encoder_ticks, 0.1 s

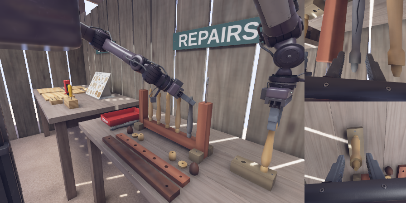R joints 90 47 -125 50 -62 21 13, 554 -494 217, 0 0 -100, -100 7 0, 40. L joints 70 5 -110 82 -8 -40 97, 540 -197 243, 64 -51 -58, 63 78 0, 40. Torso joints 827. Base. Camera -38 -539 406, 68 69 -25, 71 -71 0
3073,2586,627,2620,1347,2291,2190,40,2848,2108,802,2979,1956,1593,3156,40,827,0,0,2048

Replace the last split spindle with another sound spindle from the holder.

3066,2582,628,2613,1351,2294,2190,0,2845,2105,798,2971,1966,1597,3151,0,827,0,0,2048
